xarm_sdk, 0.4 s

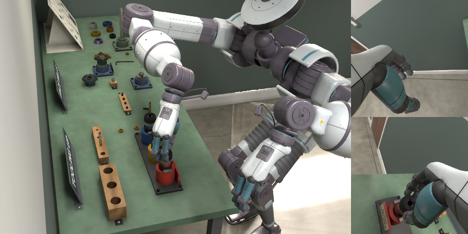R 713 176 951, 0 1 -100, 84 54 1, 36, tips 16 29 152, 35 85 154, 9 86 154. L 660 531 1035, 0 1 -100, -95 -31 0, 62, tips 21 -17 154, 34 -99 155, 9 -99 155. Camera 1294 1103 1851, -45 -69 -57, -85 53 4
right.set_servo_cartesian([712.7, 176.4, 951.0, 179.6, -0.1, 123.0])
right.set_gripper_position(258)
right.move_thumb(16.3, 29.1, 152.4)
right.move_index(34.8, 85.0, 154.2)
right.move_middle(8.9, 86.3, 154.2)
left.set_servo_cartesian([660.4, 530.6, 1035.3, 180.0, 0.4, -72.2])
left.set_gripper_position(441)
left.move_thumb(21.0, -16.6, 153.6)
left.move_index(33.6, -98.8, 155.0)
left.move_middle(8.7, -98.8, 154.8)

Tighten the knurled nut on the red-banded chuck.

right.set_servo_cartesian([714.1, 174.7, 950.9, 179.6, 0.1, 103.2])
right.set_gripper_position(139)
right.move_thumb(26.9, 52.8, 146.4)
right.move_index(31.8, 73.9, 152.1)
right.move_middle(8.1, 74.2, 150.2)
left.set_servo_cartesian([661.2, 529.9, 1035.1, 180.0, 0.4, -72.2])
left.set_gripper_position(445)
left.move_thumb(21.2, -15.7, 153.8)
left.move_index(33.6, -99.0, 155.0)
